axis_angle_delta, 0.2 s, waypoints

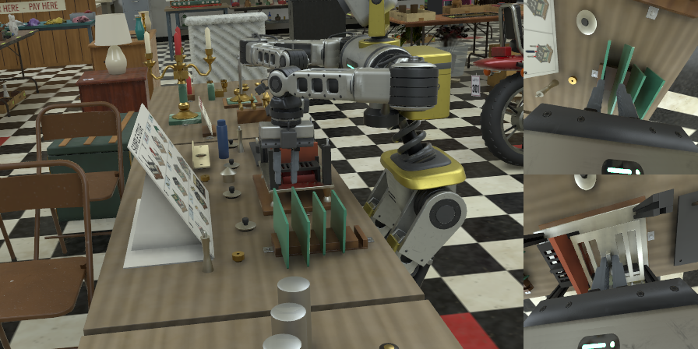R 273 -44 139, 9 0 -100, -1 -100 0, 7. L 334 296 150, 5 0 -100, -100 0 -5, 24. Base. Camera 506 1596 596, -9 -94 -32, -99 11 -6

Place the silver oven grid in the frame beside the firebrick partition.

right position: 0.0 0.0 -2.8; rotation: -0.74 -0.13 0.66 0.7; gripper: 0.0
left position: 1.4 3.9 -3.0; rotation: 0.60 -0.01 -0.80 0.2
base: 0.0 0.0 0.0
